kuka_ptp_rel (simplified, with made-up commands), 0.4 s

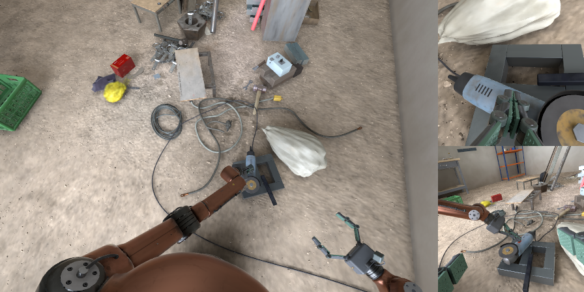R joints -1 40 25 100 121 -67 89, 547 -397 416, 56 79 -24, 83 -56 7, 138. L joints 55 -5 -19 38 16 -24 136, 789 -63 142, 51 -42 -75, -84 -44 -32, 0. Torso joints 30. Camera 384 18 1274, 40 13 -91, 30 -95 0

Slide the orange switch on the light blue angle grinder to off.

R: PTP_REL {A1 -0.08, A2 -0.04, A3 0.05, A4 -0.05, A5 0.03, A6 -0.04, A7 -0.08}
L: PTP_REL {A1 -8.95, A2 2.47, A3 -1.06, A4 23.61, A5 -4.29, A6 -15.02, A7 3.03}
L: GRIP(53.7)
